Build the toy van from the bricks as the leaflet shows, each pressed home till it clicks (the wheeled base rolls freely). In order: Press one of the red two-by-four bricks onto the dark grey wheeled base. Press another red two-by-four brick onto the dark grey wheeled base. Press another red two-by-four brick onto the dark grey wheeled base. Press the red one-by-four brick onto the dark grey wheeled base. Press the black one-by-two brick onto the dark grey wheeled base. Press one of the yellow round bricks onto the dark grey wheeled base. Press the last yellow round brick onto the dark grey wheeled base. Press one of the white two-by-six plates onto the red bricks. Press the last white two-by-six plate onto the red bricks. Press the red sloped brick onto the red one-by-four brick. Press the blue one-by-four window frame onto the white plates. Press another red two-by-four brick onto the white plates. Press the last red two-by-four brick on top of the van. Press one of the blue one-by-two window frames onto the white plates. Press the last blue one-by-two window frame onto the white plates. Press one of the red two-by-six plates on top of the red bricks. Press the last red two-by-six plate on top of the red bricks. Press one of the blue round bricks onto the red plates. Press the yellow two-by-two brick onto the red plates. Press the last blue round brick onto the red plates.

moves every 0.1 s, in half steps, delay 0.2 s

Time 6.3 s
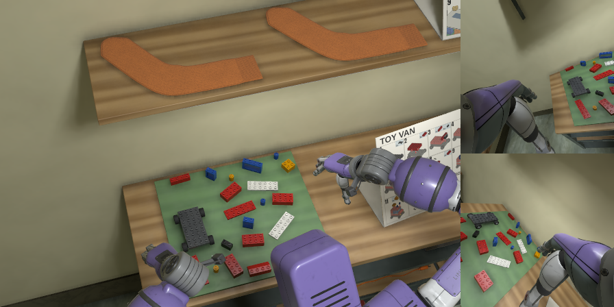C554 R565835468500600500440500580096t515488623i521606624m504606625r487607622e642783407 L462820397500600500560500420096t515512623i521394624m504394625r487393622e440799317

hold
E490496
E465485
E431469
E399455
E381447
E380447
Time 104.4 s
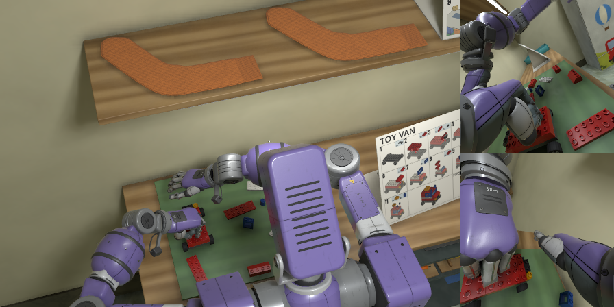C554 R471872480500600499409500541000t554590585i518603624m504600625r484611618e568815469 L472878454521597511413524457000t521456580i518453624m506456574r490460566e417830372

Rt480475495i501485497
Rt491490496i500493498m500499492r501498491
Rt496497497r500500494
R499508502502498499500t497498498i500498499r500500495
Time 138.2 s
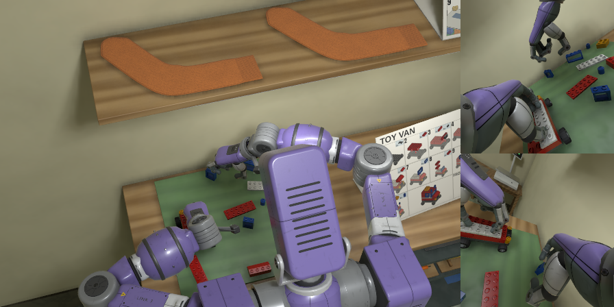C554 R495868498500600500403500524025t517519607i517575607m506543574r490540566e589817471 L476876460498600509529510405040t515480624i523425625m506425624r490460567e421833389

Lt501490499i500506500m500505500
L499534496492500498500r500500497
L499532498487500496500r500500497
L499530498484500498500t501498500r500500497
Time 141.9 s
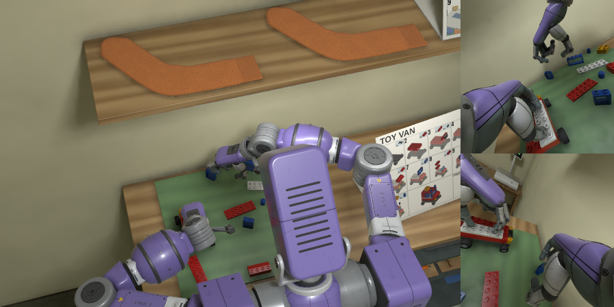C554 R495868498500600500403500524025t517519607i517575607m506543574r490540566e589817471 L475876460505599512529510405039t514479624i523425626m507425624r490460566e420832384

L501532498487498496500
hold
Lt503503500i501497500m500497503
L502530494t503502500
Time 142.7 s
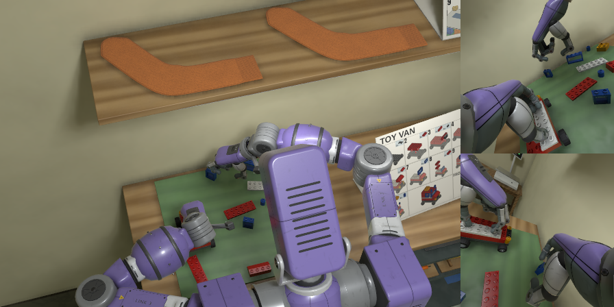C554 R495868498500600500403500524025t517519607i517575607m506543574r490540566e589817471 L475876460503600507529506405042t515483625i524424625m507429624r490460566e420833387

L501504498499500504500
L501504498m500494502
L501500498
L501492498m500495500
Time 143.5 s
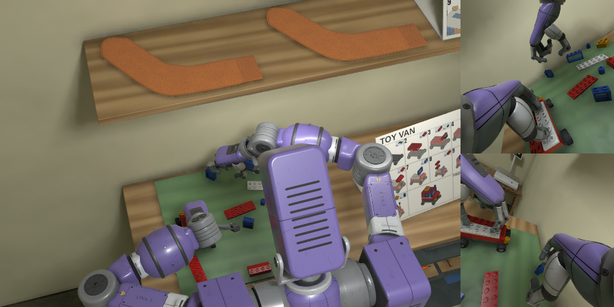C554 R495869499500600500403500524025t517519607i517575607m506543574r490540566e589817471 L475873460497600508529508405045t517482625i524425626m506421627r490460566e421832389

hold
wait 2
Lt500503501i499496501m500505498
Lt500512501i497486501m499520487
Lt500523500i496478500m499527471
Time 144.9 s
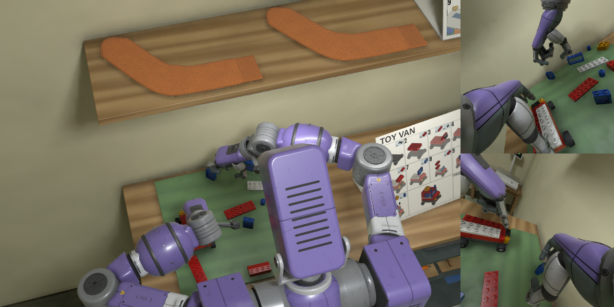C554 R495869499500600500403500524025t517519607i517575607m506543574r490540566e589817471 L475871460498600507529508405071t515512623i516395624m506456575r490460566e421831390

R560446517 L523432521498508499500t500489497i500513499
R573436521e563468491 L538426536498510499500t500492492i500513491
R580428525e562466488 L554436551498510499500t501489485i501513484
R580430525e563470485 L565454562498510499500t501490486i501511485
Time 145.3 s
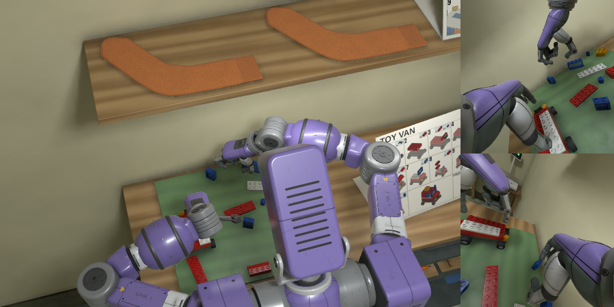C554 R504860501500600501403500524025t517519607i517575607m506543574r490540566e598812470 L478861462498600507525507403047t515495623i515410624m506457574r490460566e423826397

R579430522 L574474569498510499500t501492490i501504492
R575434521 L577492572498512499500t500491495i501507496m500500499r500500499e559496583
R561440519 L577504572500512500500t500497498i500500499m500499500
R546460513500500500500 L575518571500510500500t500496499i500501499m500499500
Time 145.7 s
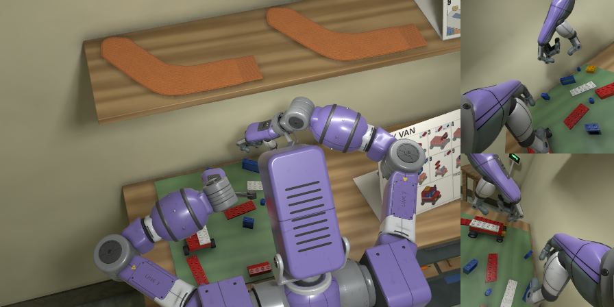C554 R520846506500600501403500524025t517519607i517575607m506543574r490540566e610807467 L492853475499600505518505402028t517483607i516423608m506457574r490460566e434824416

R525482507 L574534569498510499500t500501500i500500501m500500501
L572542568498510499500i500501500r500500501
L569554565500512500500
R498500499 L563564562500512500500e559524533
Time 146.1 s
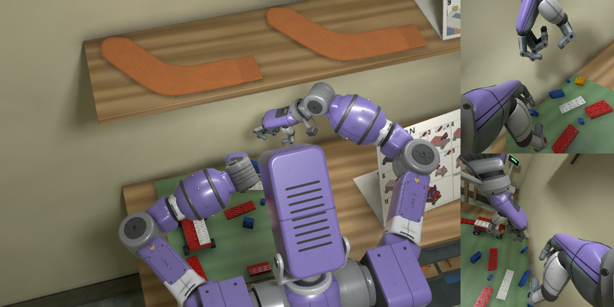C554 R528839508500600501403500524025t517519607i517575607m506543574r490540566e613805466 L508857490499600503510503401024t516479606i516425608m506456574r490460565e447826429

L556578553500512500500e553528526
L548584545501510498500e549536518
L536594535501508498500e538546507
L524594524501506498500e531544501
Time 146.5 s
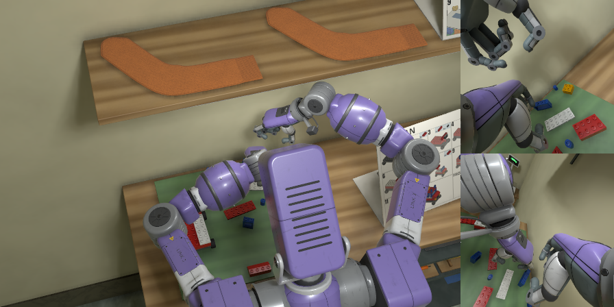C554 R528839508500600501403500524025t517519607i517575607m506543574r490540566e613805466 L520870502499600502502502400025t516480606i516425607m506456575r490460566e459832435

L513582512
L505562505502502501500
L501534502
hold
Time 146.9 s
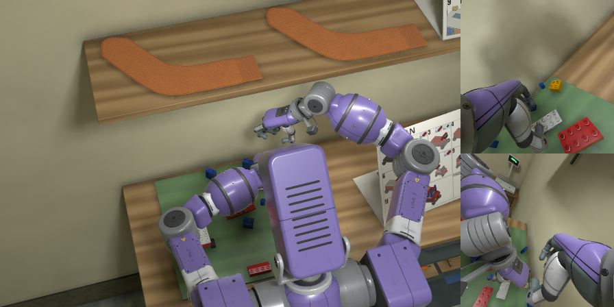C554 R528839508500600501403500524025t517519607i517575607m506543574r490540566e613805466 L525887506500600502499502400025t516480606i516425607m506456575r490460566e464840434

hold
hold
L499516498
L499530498498502499500
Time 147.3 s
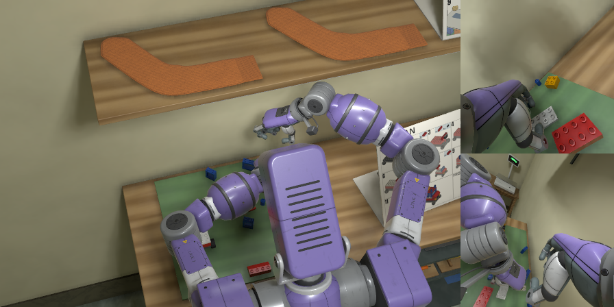C554 R528839508500600500403500524025t517519607i517575607m506543574r490540566e613805466 L525890506500600502498502400025t516480606i516425607m506456575r490460566e465840434

L499530498
L500516500
L500506500
hold
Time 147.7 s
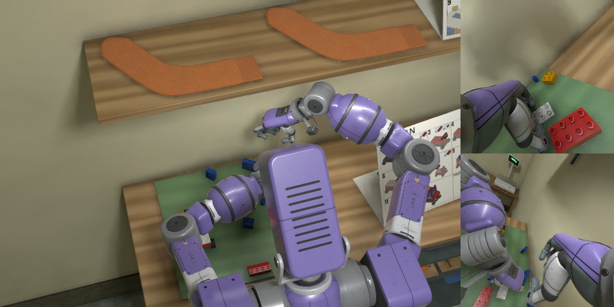C554 R528839508500600500403500524025t517519607i517575607m506543574r490540566e613805466 L525894506500600502497502400025t516480606i516425607m506456575r490460566e465843433

Lt500498500i500503500
Lt501493500i501508500
L500500500t501489500i501512500
Li501507500
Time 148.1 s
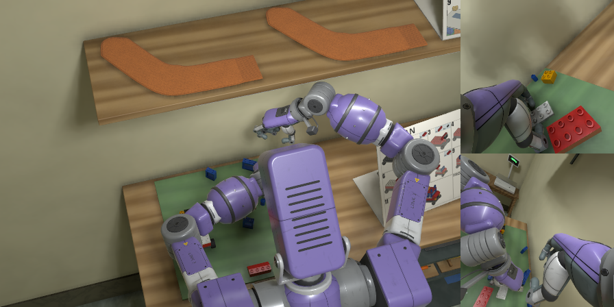C554 R528839508500600500403500524025t517519607i517575607m506543574r490540566e613805466 L525895506500600502497502400018t517476606i517431607m506456575r490460566e465843433

Lt500496500i500501500
Lt500502498i501503498m500500499r500500499
Lt500500498i501506497m500500497r500500497
Lt500498498i501507497
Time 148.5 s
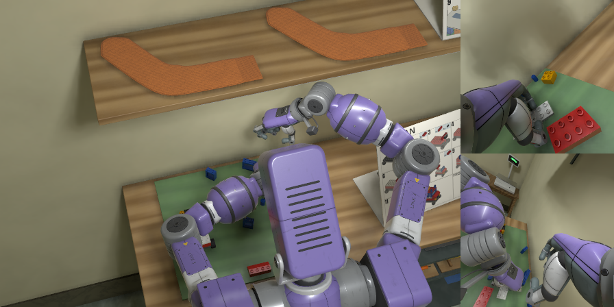C554 R528839508500600500403500524025t517519607i517575607m506543574r490540566e613805466 L525895506500600502498502400016t517475606i517433608m506456574r490460566e465843433

Lt500495498m500500497r500500497
Lt500494498i501507498m500500497r500500497
Lm500500497r500500497
Lm500500497r500500497
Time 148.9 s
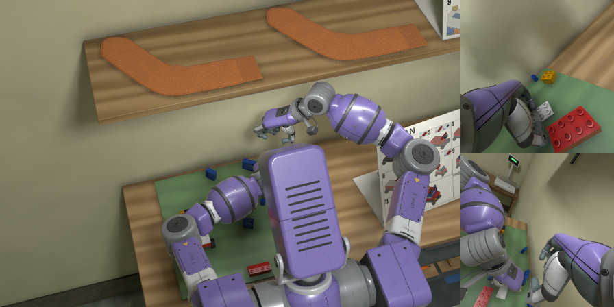C554 R528839508500600500403500524025t517519607i517575607m506543574r490540566e613805466 L525895506500600502497502400015t517475607i517433608m506456570r490460562e465843433

Lm500500497r500500497
hold
Lm500500497r500499497
L498488499500504500500
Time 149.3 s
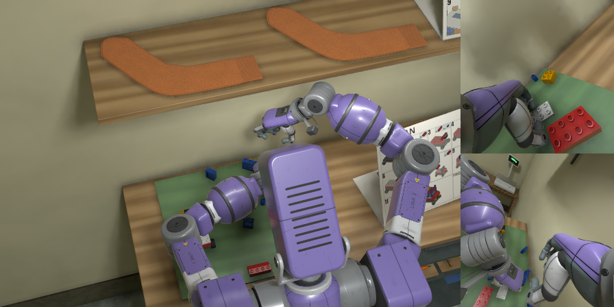C554 R528839508500600500403500524025t517519607i517575607m506543574r490540566e613805466 L525895506500600502497502400015t517475607i517433608m506456567r490460559e465843433

L495466496500510500500m500500497
L487444488501520498500m500499498r500499499e462468495
L472438475500530500500e442462485
L458444463500536500500e429464473
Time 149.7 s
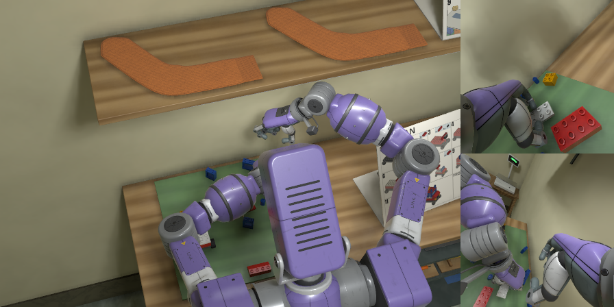C554 R528839509500600500403500524025t517519607i517575607m506543574r490540566e613805466 L524888505500600502490502401015t517475607i517433608m506456564r490459556e461840433

L448450456498538499500
L445458451499538498500
L442464448498538499500
L440470448498538499500
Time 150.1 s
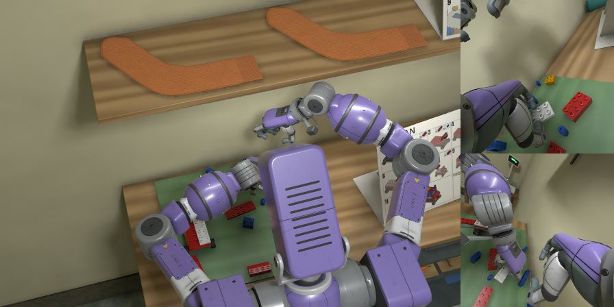C554 R528839508500600500403500524025t517519607i517575607m506543574r490540566e613805466 L515878496501600502465502406016t517475607i517433608m506455563r490458556e446833426

L440474448498538499500
L439480445498538499500
L439482445498538499500
L437486445498538499500e453480439
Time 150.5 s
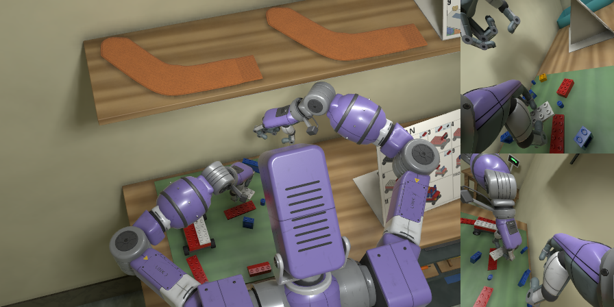C554 R528839508500600500403500524025t517519607i517575607m506543574r490540566e613805466 L502873485501600501441502419016t517475607i517433608m506455563r490458556e433830414

L437490445498538499500
L437492445498538499500
L437494445498538499500
L437498445498538499500
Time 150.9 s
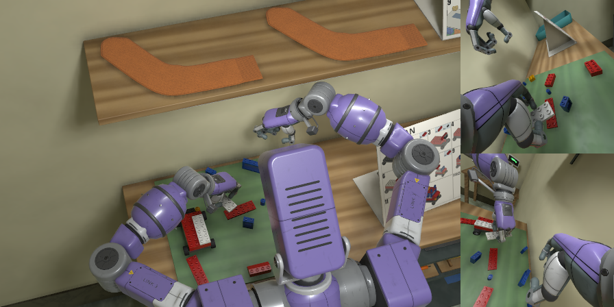C554 R528839508500600500403500524025t517519607i517575607m506543574r490540566e613805466 L488870473502600500420502440016t517475607i517433608m506455563r490458556e425827401

L437504445498536499500
L435512444498534501500
L433522442499530502500
L444534449500522500500
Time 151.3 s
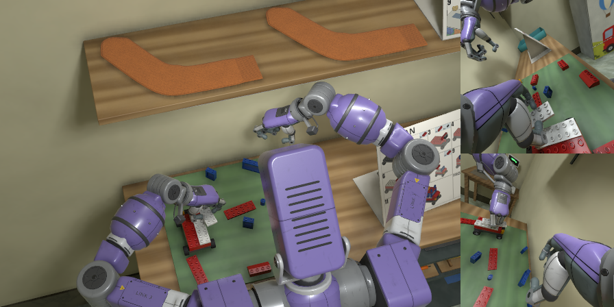C554 R528839508500600500403500524025t517519607i517575607m506543574r490540566e613805466 L476870462502600500409502459016t517475607i517433608m506455563r490458556e420827390

L462540466498516499500
L480534482498510501500
L493518494
hold
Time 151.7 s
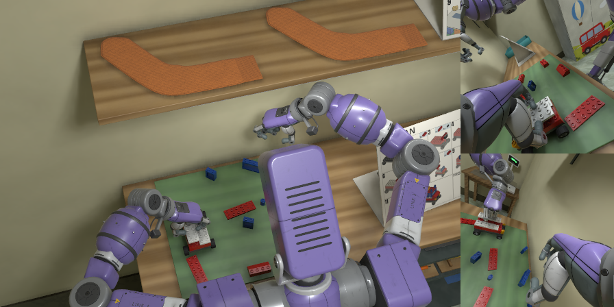C554 R528839508500600500403500524025t517519607i517575607m506543574r490540566e613805466 L468877455502600499404502471016t517475607i517433608m506455563r490458556e418828382

hold
hold
L503506503e500492506
L506510502498500501500e500494506
L506510502e502502507
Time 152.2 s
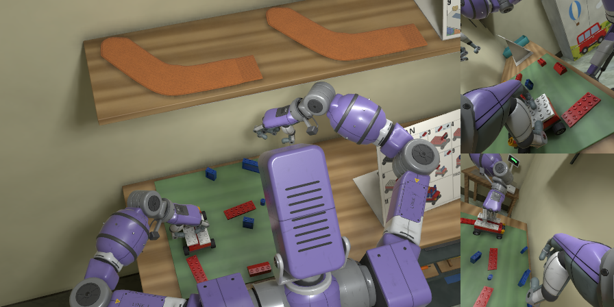C554 R528839508500600500403500524025t517519607i517575607m506543574r490540566e613805466 L468878454501600499404501472016t517475607i517433608m506455563r490458556e418828383

L504508501
L502504501
L500502500
hold
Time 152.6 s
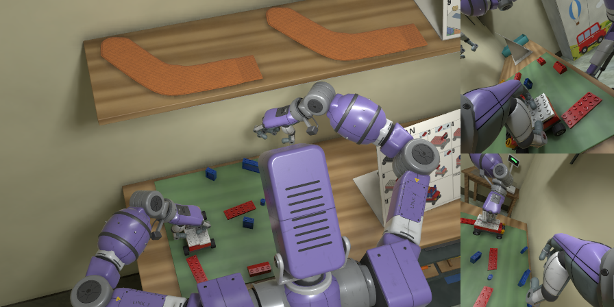C554 R528839508500600500403500524025t517519607i517575607m506543574r490540566e613805466 L469880455501600498404500472016t517475607i517433608m506455563r490458556e418828384

hold
Rt500500501i500501503m500500501
Rt500496508i500507511m499501512
Rt502486515i501519516m499514534
Rt499475515i504526513m499537546
Rt499475508i506521505m501557536
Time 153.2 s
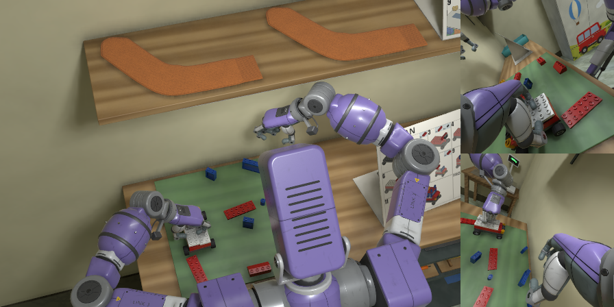C554 R528839508500600500403500524035t517514615i516584619m505544590r490540566e613805466 L469880455501600498404500472016t517475607i517433608m506455563r490458556e418828384

Ri504507501m501548516
Rt499493499i504502499m501528502
Rt499497499m501511499
Ri502504499
